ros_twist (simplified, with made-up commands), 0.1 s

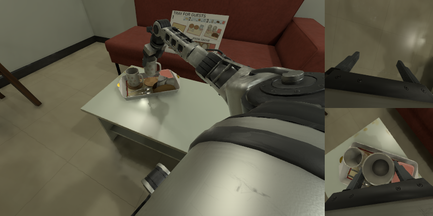R 618 -480 150, 47 0 -88, 0 -100 0, 77. L 350 685 208, 25 8 -97, 34 -94 1, 107. Base. Head -45 48. Camera 96 -56 500, 47 -47 -74, -71 -71 0

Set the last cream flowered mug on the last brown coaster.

right_twist: {linear: {x: 0.000, y: -0.002, z: -0.146}, angular: {x: 0.00, y: 0.00, z: 0.00}}
right_gripper: {position: 0.067}
left_twist: {linear: {x: 0.000, y: 0.000, z: 0.000}, angular: {x: 0.00, y: 0.00, z: 0.00}}
left_gripper: {position: 0.107}
cmd_vel: {linear: {x: 0.000, y: 0.000}, angular: {z: 0.00}}
head: {pan: 0.00, tilt: 0.00}
